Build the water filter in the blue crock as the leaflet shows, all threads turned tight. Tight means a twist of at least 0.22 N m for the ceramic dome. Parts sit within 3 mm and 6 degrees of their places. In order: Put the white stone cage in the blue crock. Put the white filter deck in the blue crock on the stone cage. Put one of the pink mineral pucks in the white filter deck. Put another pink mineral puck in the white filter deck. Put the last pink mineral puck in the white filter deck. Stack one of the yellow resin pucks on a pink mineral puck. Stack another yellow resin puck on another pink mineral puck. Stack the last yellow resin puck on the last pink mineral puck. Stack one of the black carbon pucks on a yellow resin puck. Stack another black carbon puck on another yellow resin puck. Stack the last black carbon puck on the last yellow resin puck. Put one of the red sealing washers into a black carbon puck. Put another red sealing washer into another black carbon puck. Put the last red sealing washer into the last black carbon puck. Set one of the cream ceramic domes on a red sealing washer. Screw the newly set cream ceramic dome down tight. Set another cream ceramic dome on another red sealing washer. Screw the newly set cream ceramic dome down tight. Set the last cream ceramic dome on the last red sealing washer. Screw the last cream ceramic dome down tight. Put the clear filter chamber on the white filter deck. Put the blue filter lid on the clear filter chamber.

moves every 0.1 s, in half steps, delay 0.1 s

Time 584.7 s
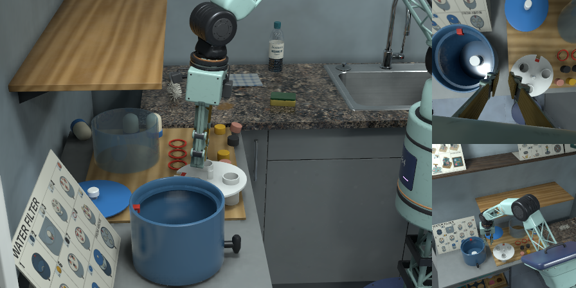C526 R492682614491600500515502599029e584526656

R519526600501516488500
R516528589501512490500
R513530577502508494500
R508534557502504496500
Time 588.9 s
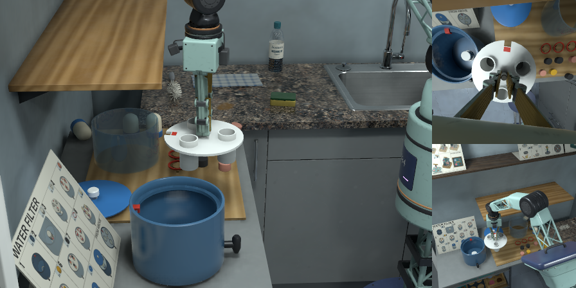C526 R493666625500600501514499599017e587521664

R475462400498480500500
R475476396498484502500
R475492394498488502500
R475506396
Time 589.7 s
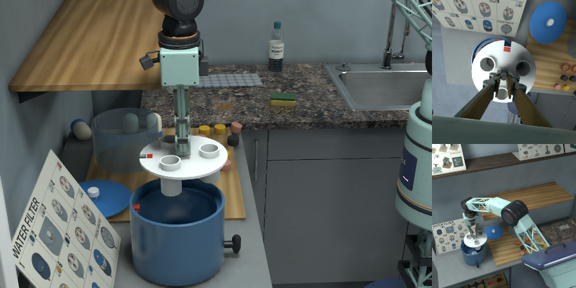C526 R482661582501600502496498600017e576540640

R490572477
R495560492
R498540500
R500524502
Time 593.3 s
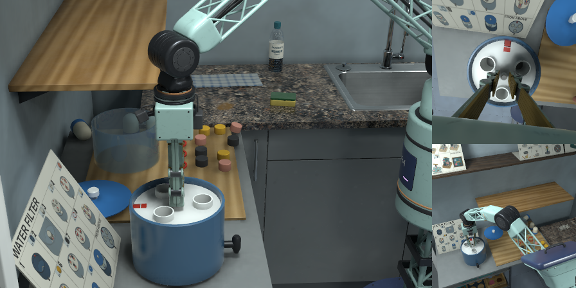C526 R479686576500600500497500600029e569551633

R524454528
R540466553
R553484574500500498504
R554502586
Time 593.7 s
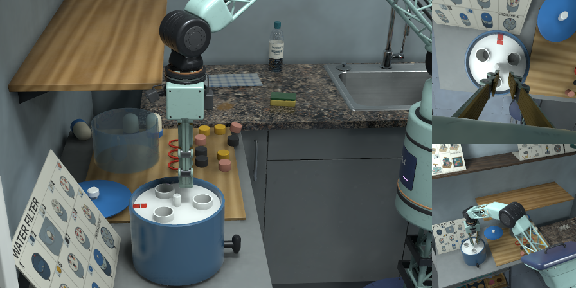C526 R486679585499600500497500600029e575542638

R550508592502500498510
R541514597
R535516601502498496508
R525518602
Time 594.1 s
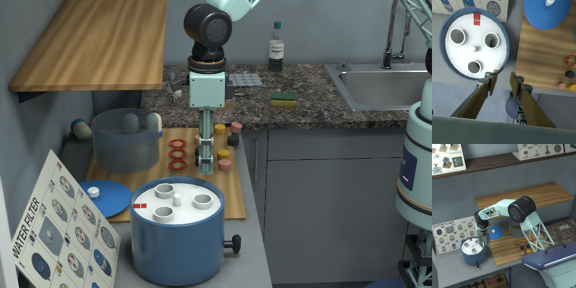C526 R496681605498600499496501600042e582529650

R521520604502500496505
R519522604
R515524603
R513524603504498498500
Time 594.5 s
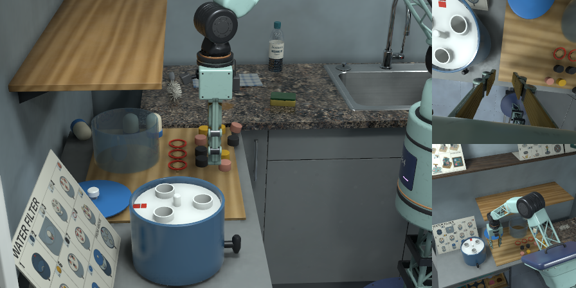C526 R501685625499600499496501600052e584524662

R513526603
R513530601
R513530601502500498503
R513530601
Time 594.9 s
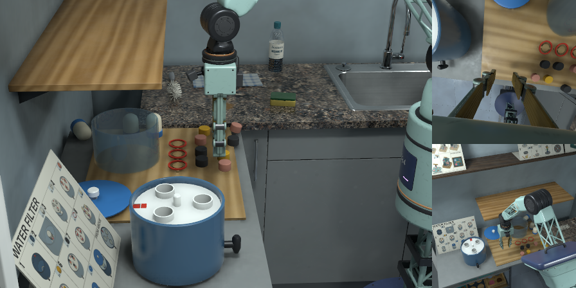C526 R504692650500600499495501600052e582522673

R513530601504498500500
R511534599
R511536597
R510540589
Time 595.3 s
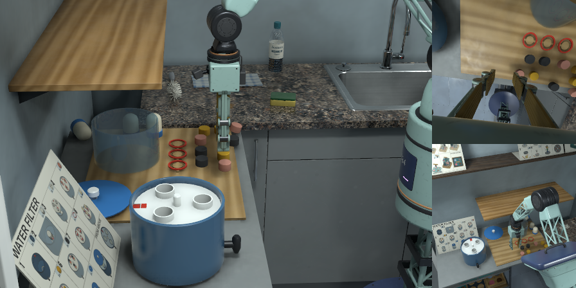C526 R506698670500600499494501600055e580522684

R507544575
R504548552
R504548530
R501536512
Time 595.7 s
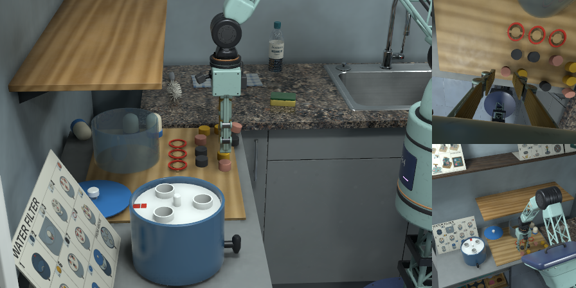C526 R508709687500600499494501600055e574525693

R500524504
R500512500
hold
hold
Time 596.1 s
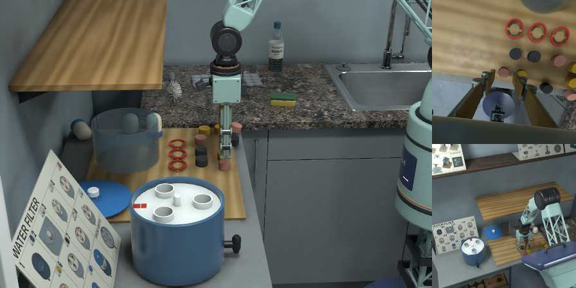C526 R508713688500600500494500600055e570528694

hold
R500514500
R500530500
R500540500
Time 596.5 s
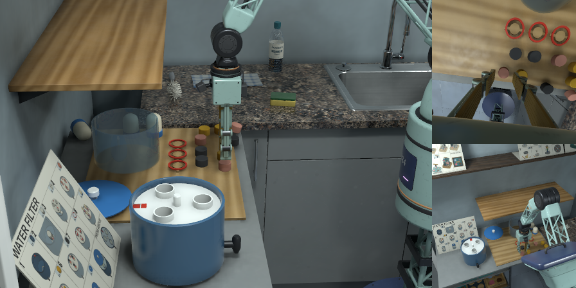C526 R508715688500600500494500600055e569529693

R500538500
R500528500
R500518500
R500508500
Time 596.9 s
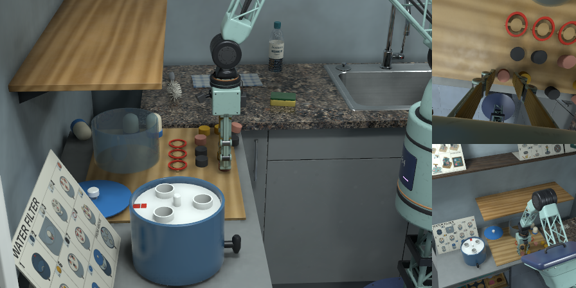C526 R508723688500600500494500600055e564534693

hold
hold
R500498500500500500467
hold
R500500500
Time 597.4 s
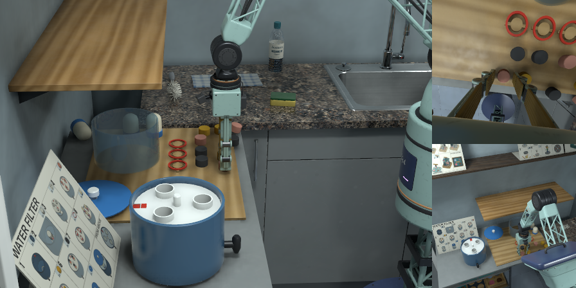C526 R508723688500600500494500600055e564535693

hold
hold
hold
hold
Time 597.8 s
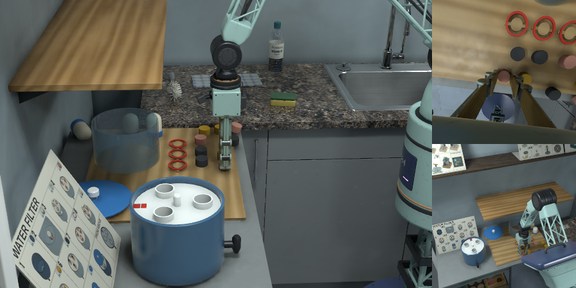C526 R508723688500600500494500600038e564535693

hold
R500484500
R500464496
R499442482
R496430464
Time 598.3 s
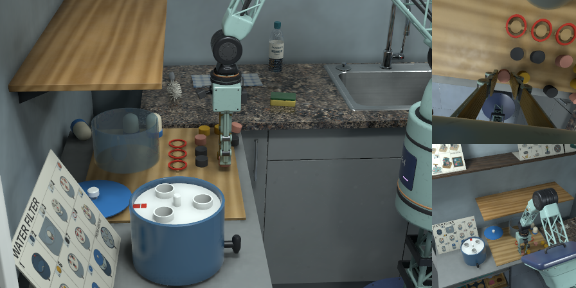C526 R508718687500600500494500600037e566532693

R492422435
R490424411
R489430395
R487436391
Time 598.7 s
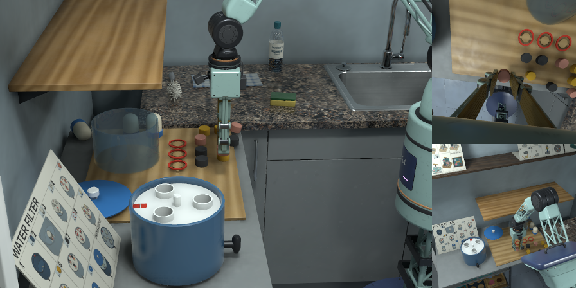C526 R507701672500600501494499600037e577524686

R486440389
R484442387
R484444385
R484448383
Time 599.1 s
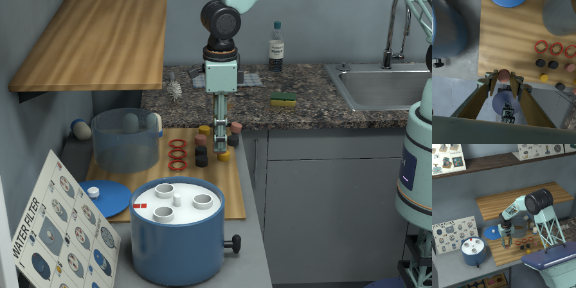C526 R504689651500600502494498600037e583521673

R480452382
R476456382
R474460382
R470466380
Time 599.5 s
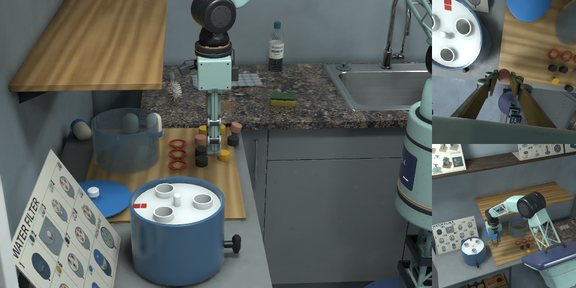C526 R500678625500600502494498600037e586522662

R464472379
R458476379
R452484382
R446490384
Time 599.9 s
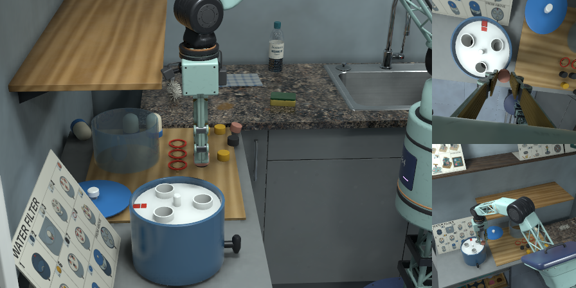C526 R492670596501600502494498600037e582530648

R440498388
R437508395
R442522410
R449534426
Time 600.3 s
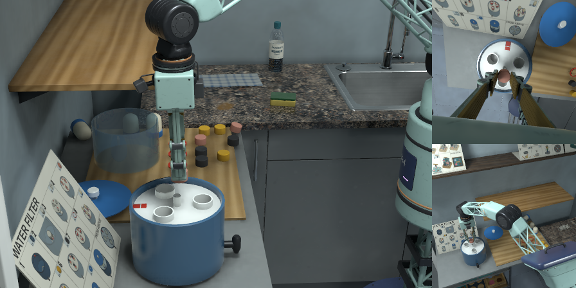C526 R479669572502600502494498600037e573546634

R463542449
R478546468
R489538487
R496528498
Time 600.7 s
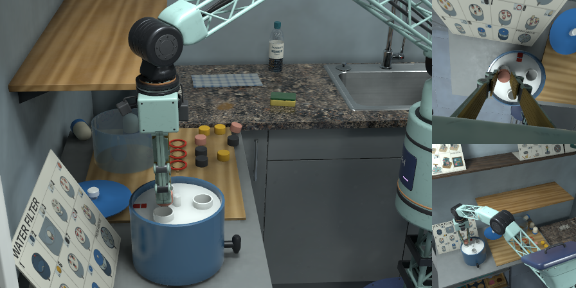C526 R473678562501600501494499600037e566561626

R500514502
hold
hold
R498502500
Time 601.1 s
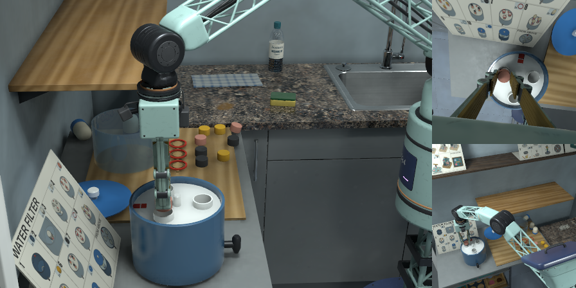C526 R473680563500600500494500600037e566561626

hold
R500504500
R500504500
R500506500
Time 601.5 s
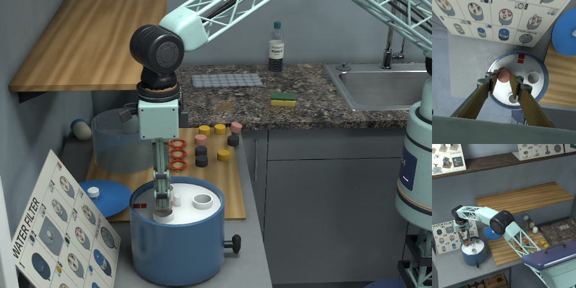C526 R472681563500600500494500600037e566561626

R500508500
R500510500
R500510500
R500510500
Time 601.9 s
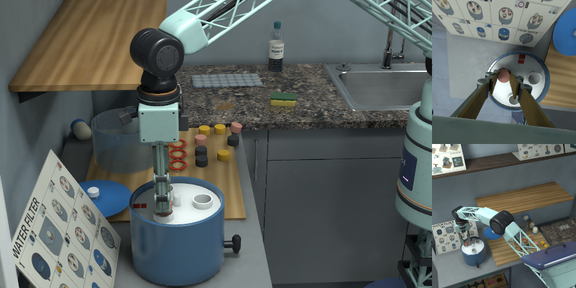C526 R472683563500600500494500600037e565562626

R500510500
R500510500
R500508500
R500504500
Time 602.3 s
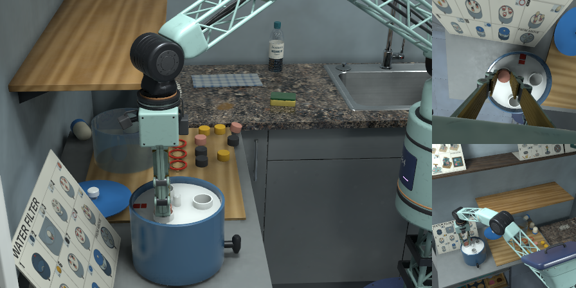C526 R472685563500600500494500600037e565563625

hold
hold
R500500500500500500516
hold
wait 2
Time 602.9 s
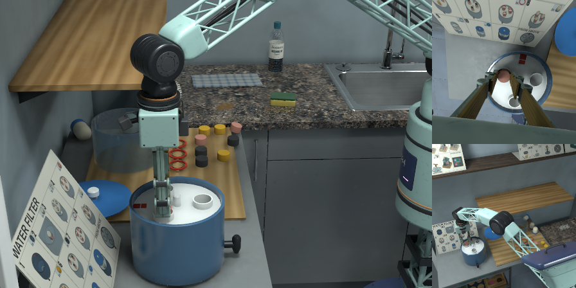C526 R472686563500600500494500600044e565563625

hold
hold
R500484500
R502466504
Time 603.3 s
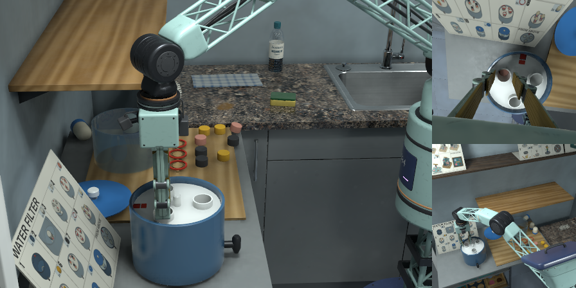C526 R472685563500600500494500600054e565563625

R509446519
R513440539
R523440570
R529446596
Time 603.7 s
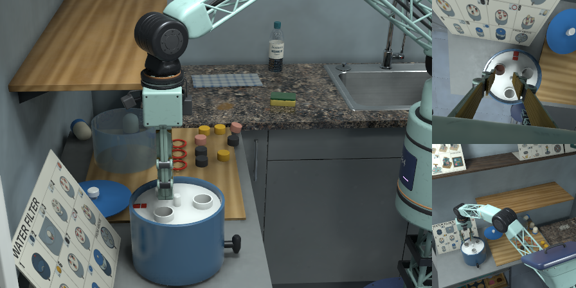C526 R474674569499600500494500600054e568556629

R534456611
R534468617
R532482618
R530490620
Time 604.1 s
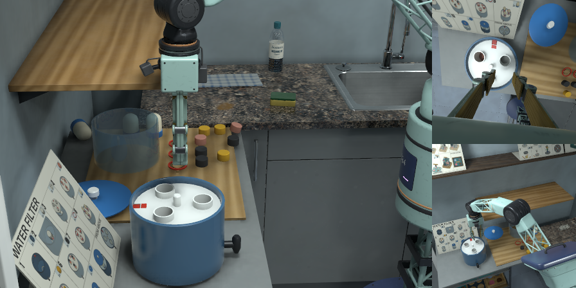C526 R482665593499600499494501600054e577537645

R528498622
R526504622
R522512622
R518520622
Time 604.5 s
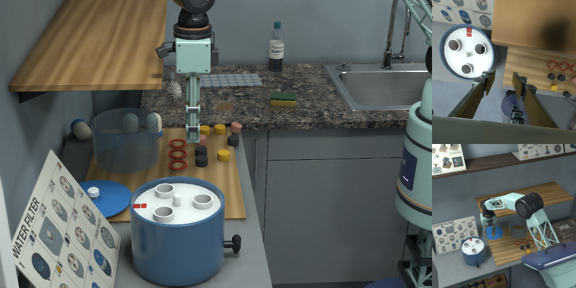C526 R487665616499600499494501600054e583525660

R514526623
R512530623
R510532621
R506536619
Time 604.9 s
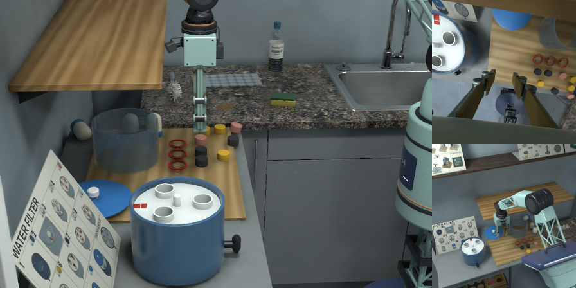C526 R491671646500600499494501600054e585520673

R502540618
R500542618
R498544618
R496546618
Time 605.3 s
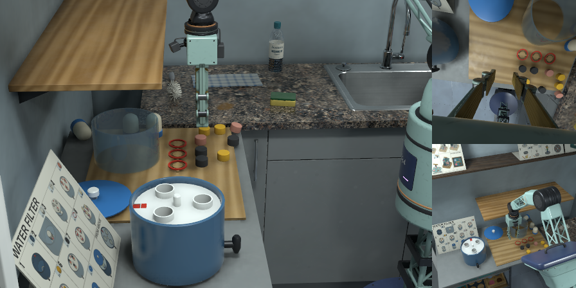C526 R492679669500600499494501600054e582520686

R496548616
R494546616
R494548616
R492550614
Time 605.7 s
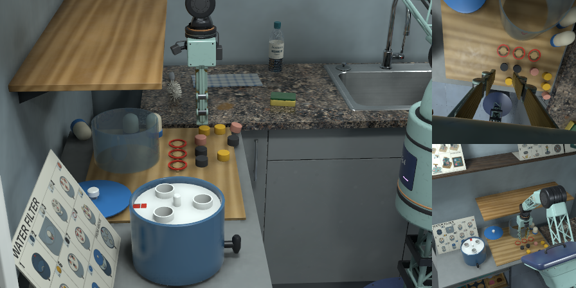C526 R490690698501600499494501600054e576523699

R492552610
R493552604
R494550592
R495548574
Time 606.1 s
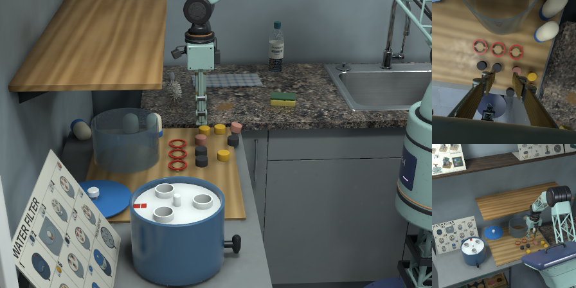C526 R489701721501600498494502600054e569529713

R494548552
R496544534
R497534518
R500524506
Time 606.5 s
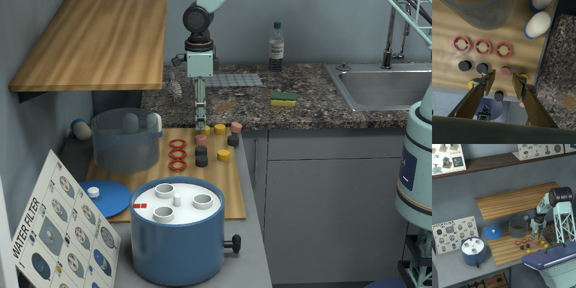C526 R488710731501600499494501600054e563536721

R500512500
hold
hold
R500500500
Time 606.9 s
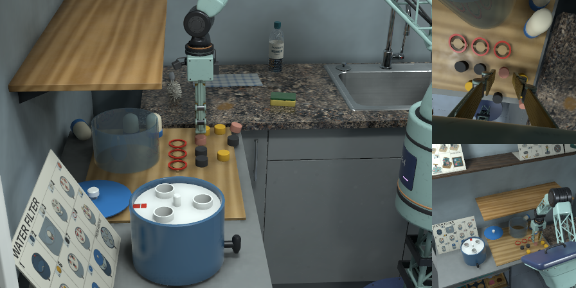C526 R488713732500600500494500600054e562537721

R500504500
R500516500
R500528500
R500538500
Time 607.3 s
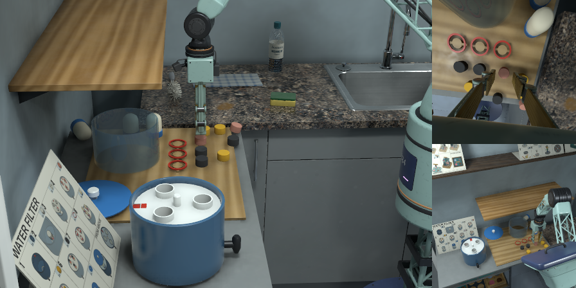C526 R489716732500600500494500600054e561538721

R500536500
R500530500
R500518500
R500508500
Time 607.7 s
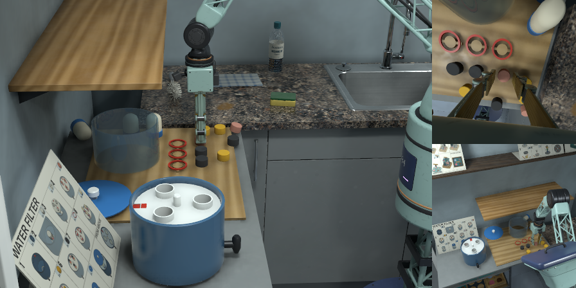C526 R488723732501600500494500600054e557543721

hold
hold
R500498500500500500469
hold
R500500500
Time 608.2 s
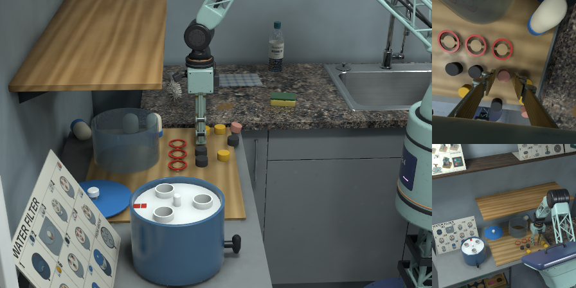C526 R488723732500600500494500600054e557543721

hold
hold
hold
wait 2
R500484500
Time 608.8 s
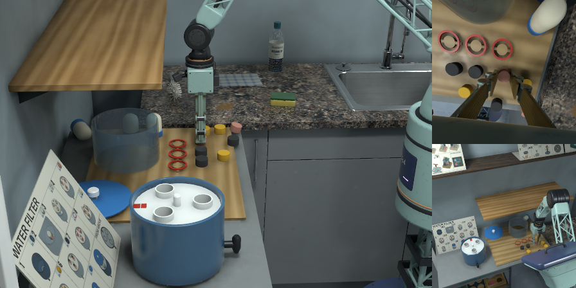C526 R488723732500600500494500600037e557543721

R500464494
R504444472
R506436444
R508436412
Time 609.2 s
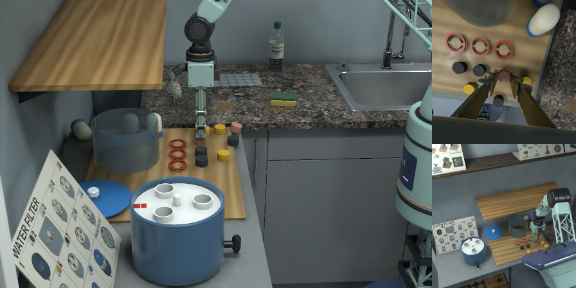C526 R489718731500600500494500600037e561538719

R507440392
R506446382
R504448378
R503452376
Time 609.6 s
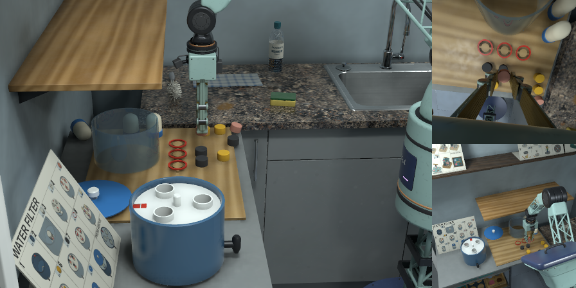C526 R490703708499600502494498600037e569529705

R503454376
R503456376
R501456376
R501458374
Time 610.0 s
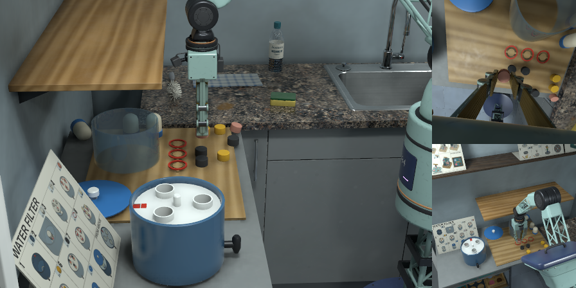C526 R491694684500600502494498600037e575525690

R503456374
R505456374
R507454376
R507456376
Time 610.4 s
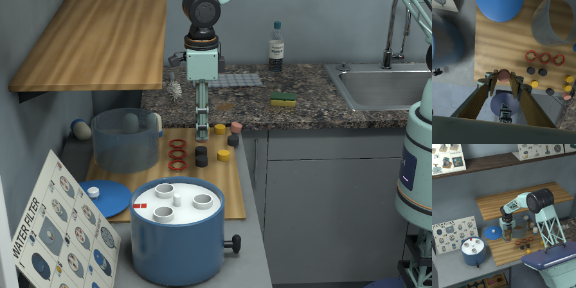C526 R492682653500600502494498600037e580523676

R507456376
R503458376
R497458375
R484464377
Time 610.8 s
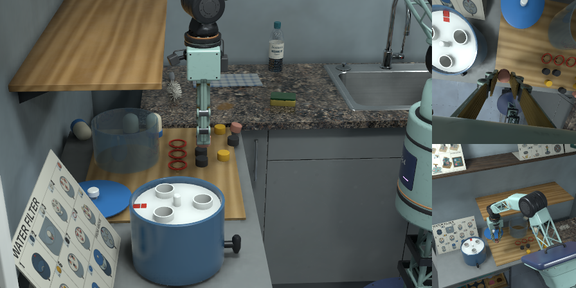C526 R493673630500600502494498600037e584523663

R470472378
R443488390
R424506407
R419530430
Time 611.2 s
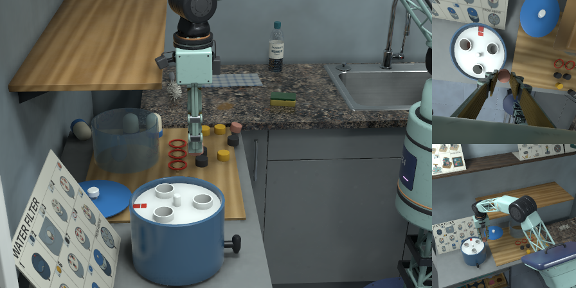C526 R487665600501600502494498600037e580531649

R429546453
R448556474
R469554490
R484542499
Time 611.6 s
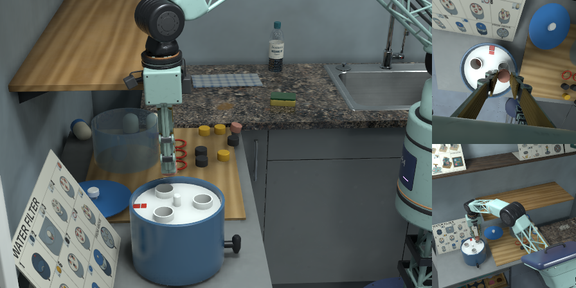C526 R474672589503600502494498600037e568548641

R494528502
R498514502
hold
R500500500
